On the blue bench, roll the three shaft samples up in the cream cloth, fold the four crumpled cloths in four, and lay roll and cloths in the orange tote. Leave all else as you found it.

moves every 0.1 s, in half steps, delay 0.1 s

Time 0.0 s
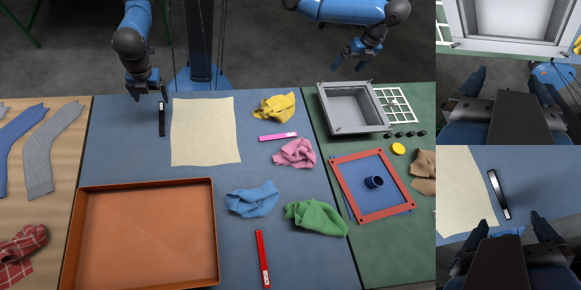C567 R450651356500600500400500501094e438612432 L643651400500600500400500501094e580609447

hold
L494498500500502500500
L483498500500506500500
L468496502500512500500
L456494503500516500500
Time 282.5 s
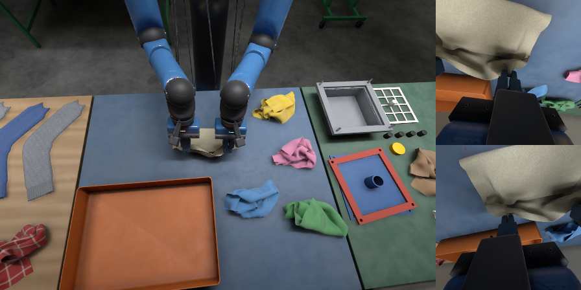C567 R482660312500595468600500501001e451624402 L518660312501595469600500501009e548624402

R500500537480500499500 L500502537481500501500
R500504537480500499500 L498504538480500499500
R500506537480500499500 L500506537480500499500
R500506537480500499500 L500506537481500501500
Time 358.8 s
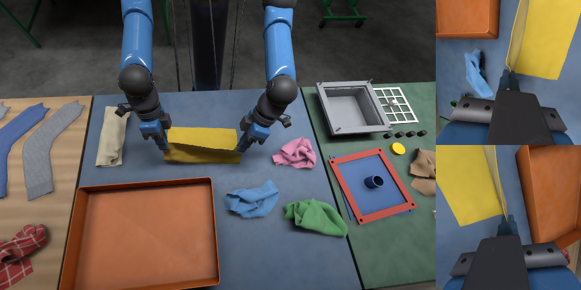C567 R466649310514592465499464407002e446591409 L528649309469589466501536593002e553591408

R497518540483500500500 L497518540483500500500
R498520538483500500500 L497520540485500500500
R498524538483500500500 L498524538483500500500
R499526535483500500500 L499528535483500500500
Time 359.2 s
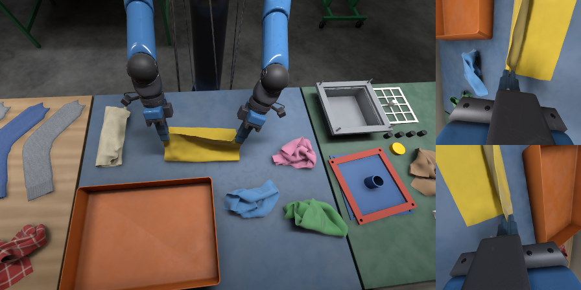C567 R465653319513587453499453412002e444590424 L527653318469584456501547588002e554591422

R499528535483500500500 L499528535483500500500
R499530535483500500500 L498528533483500500500
R498532533485500500500 L498530533485500500500
R497532531485500500500 L497532531486500501500
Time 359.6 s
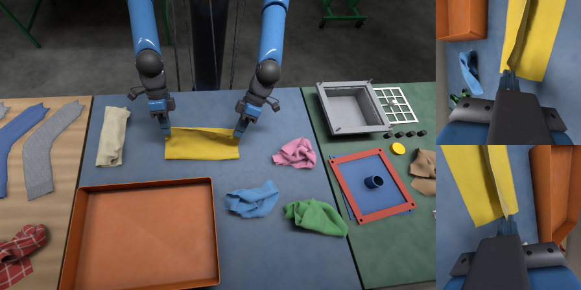C567 R465659326513581442499442419002e441588435 L527659325468577445501558581002e556589433

R497534529485500500500 L499534529486500501500
R498534527487500499500 L499534529487500499500
R499530524489500500500 L500530526488500498500
R501524519490500502500 L501526519489500500500
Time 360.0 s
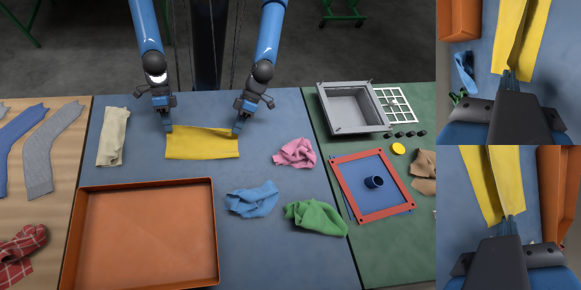C567 R465667333513574434499433425002e438587440 L526667332468571437501566575002e558587438

R501518514492500501500 L501520513
R499514509496500500500 L499514509496500501500
L500506504
R500502500
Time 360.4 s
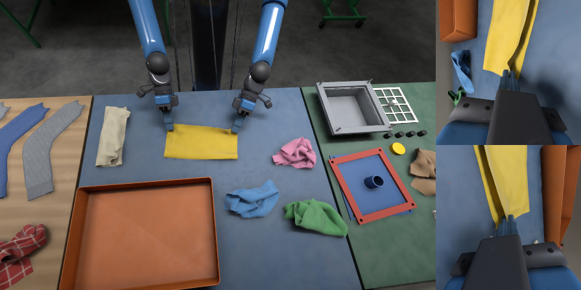C567 R465671336513570430499429429002e437586441 L526671335468568434501570571002e559587439

hold
hold
hold
R499500507
R498498512500500500510 L499500503499500498510
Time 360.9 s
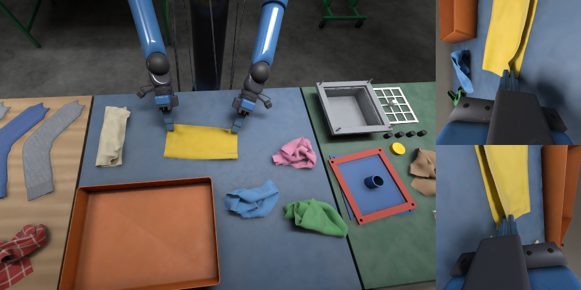C567 R465671336513570430499429429002e436586441 L526671335468567434501570571002e559587439

R499498509500500500509 L500498500499500498509
R498496501498500501516 L499496498498500501516
R499494496 L500494496
R500494496 L500496496500500500500
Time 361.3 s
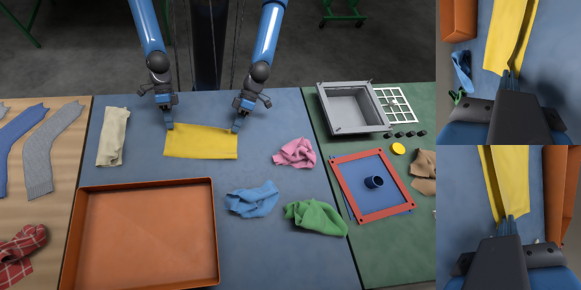C567 R464671338513570430499429429004e436586442 L526671335468567433501571571002e559587439

R499496503 L503496503
R498496512 L506496510
R495496519 L507496519
R494496524 L508494520
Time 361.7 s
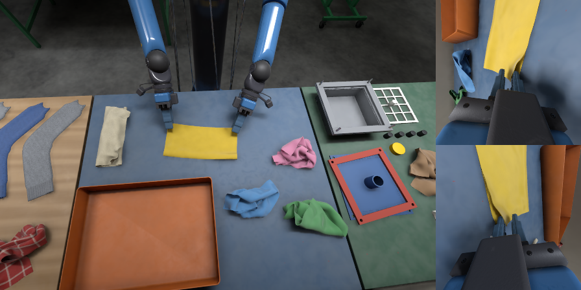C567 R464670338513570429499429430018e436586443 L527670336468567433501571571018e559587441

R495492526 L512492523
R496492523 L512492523
R497496514
L501500504
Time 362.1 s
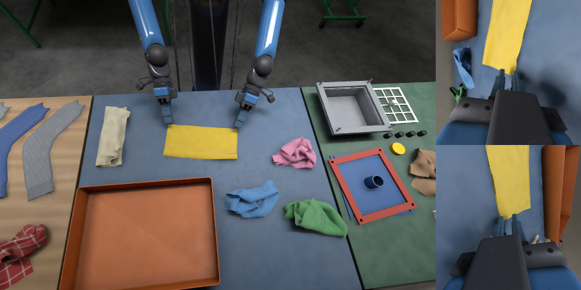C567 R463669344513570429499429430018e433584448 L529669341468567433501571571018e558585446

hold
hold
hold
R499492503504500499500 L501496502
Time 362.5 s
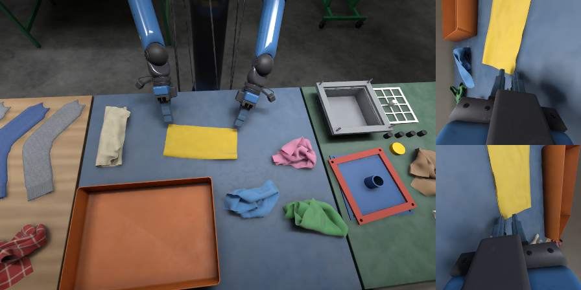C567 R463669344513570429499429430018e433583448 L529669341468567433501571571018e558585446

R500482504508500499500 L503492501
R502472506515502500500 L504488500
R504466505521504498503 L507484501
R511470500521512494500 L510478503
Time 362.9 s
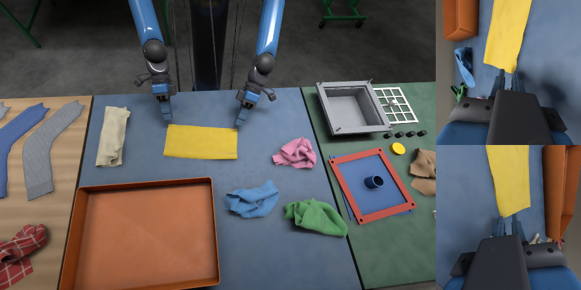C567 R463665345512574434499434425018e433583450 L530667341468567433501571571018e558584447

R519478493521520494505 L510474503
R523488487520526492500 L512472502
R523496482518530491504 L513472499502500499500
R525500481516530491500 L514474499504500499500
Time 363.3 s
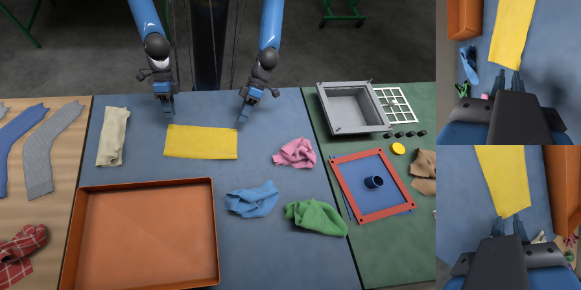C567 R466660344508583445485447417023e432584445 L532662342468567433501571571018e556583450

R525500481516530491503 L515478500506500498503
R525502481515530490500 L519480499508498499500
R526502483513530490503 L520480496508498499505
R526502483514530492500 L519482493509498496500
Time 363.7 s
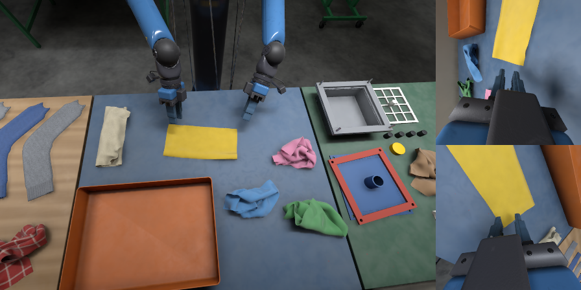C567 R472660340503589454462458418029e434588435 L536657342469571436502568574018e553582452

R526502483516530491500 L519484493511498496508
R525502481515530490500 L519486493512498497500
R526504483515530490505 L517490495510498498500
R526502483516530491500 L517492495510498498500
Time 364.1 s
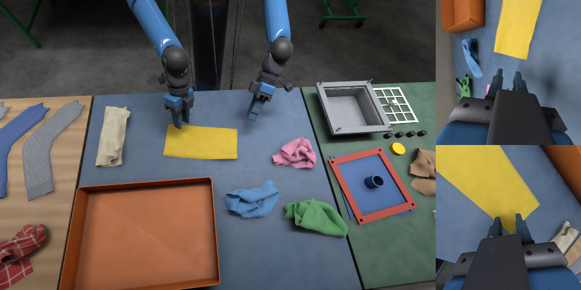C567 R477661336499593464441471425032e439590425 L540653340472576441502562579026e550583450

R526502483514530492500 L517490493511498496504
R526502483514532492500 L517490493511498496500
R524504484514532492505 L517490495512498497500
R522504485512532493500 L517490495512498497500
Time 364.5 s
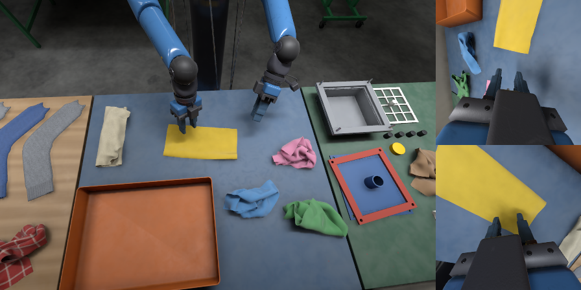C567 R483662332498597475423482439037e445591415 L544651339475581447502555584030e549584447

R523506487512532493500 L517490493509498496504
R523506487512532493500 L517490495509498496500
R521506487511532496504 L517490495512498497500
R519506488511532496500 L517490495512498497500
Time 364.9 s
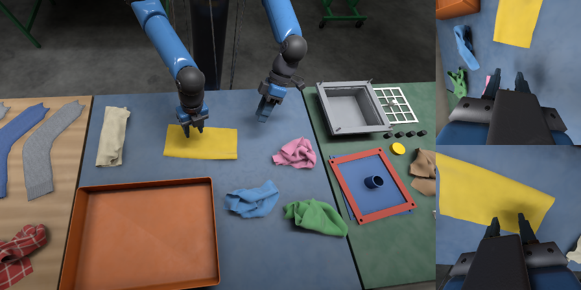C567 R488663329498599484409492459042e450591406 L548649338477586453502548588034e548586443

R519506488511532496500 L517490495511498496504
R517506489511532496500 L517490493511498496500
R518508491509532496504 L517490493512498497500
R516506491509528496500 L515490494508500499500
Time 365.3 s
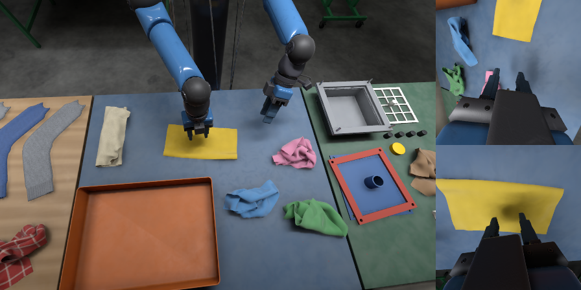C567 R492665326499600493402497482046e454589398 L551647337480590461502540592038e549587438

R514504492507522497500 L512492497507500497500
R510502494506516498500 L508494499
R505502496504510499500 L504496500504500499503
R502500499 L503498501
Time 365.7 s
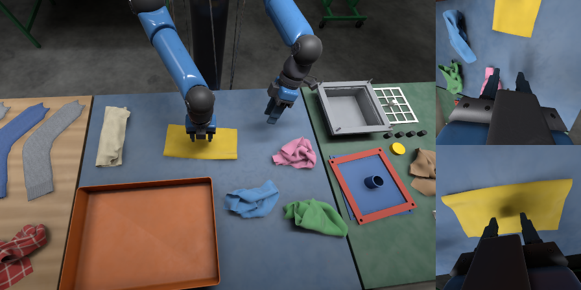C567 R495666324500600499400500500050e457588393 L554645336482592466502535594038e549588434

hold
L500500500
hold
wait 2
R500502500
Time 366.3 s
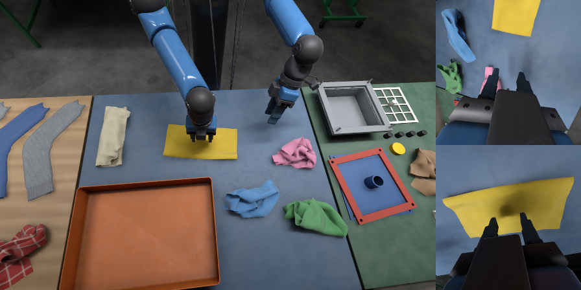C567 R496666324500600500400500501050e458587392 L554645336482593467502534594041e549589434

R500506500500502500500
R500508500
R499512503500502500500
R500516504500502500500
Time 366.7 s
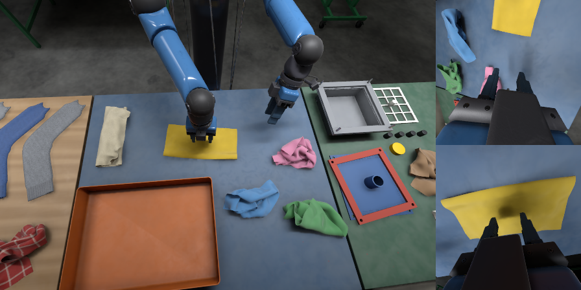C567 R495668324500600500400500502050e458587392 L554645336482593467502534594041e549589434

R500520504500504500500
R499522503
R499522503500502500500
R499518503
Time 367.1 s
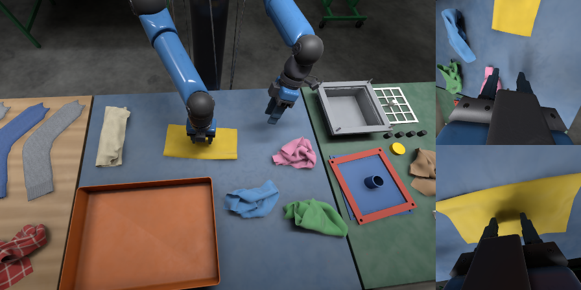C567 R495672325500600500400500504050e458587391 L554645336482593467502534594041e549589434

R500514500
R500510500
R500506500
hold
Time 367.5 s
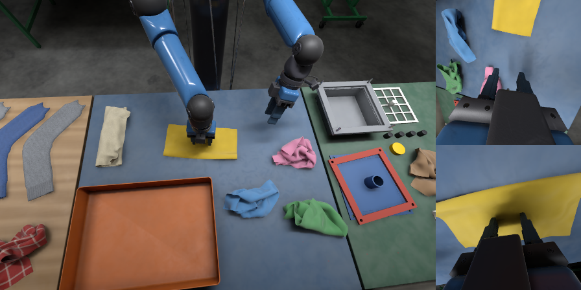C567 R495675325500600500400500505050e459587390 L554645336482593467502534594041e549589434

hold
R500500500500500500495
hold
hold
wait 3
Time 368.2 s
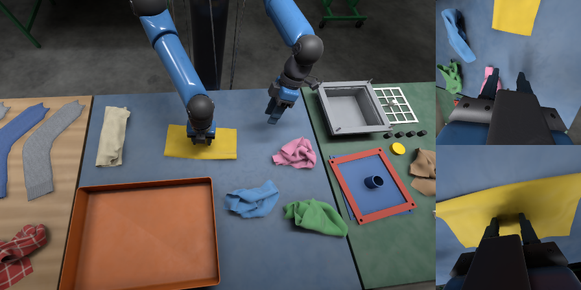C567 R495675325500600500400500505045e459587390 L554645336482593467502534594041e549589434

R500500500500500500494
hold
hold
hold
R500500500500500500495
